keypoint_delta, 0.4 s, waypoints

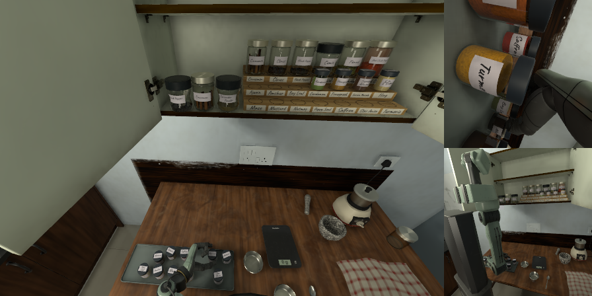R -55 939 324, 87 42 27, -29 0 96, 40, tips 20 15 149, 20 97 150, 8 52 90, -13 48 80. Base. Head 24 38. Camera 1004, 0 62 79, 100 0 0

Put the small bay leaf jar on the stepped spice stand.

R501499499495502513501502491t500509500i500492500m500500499r500501500 B500500499
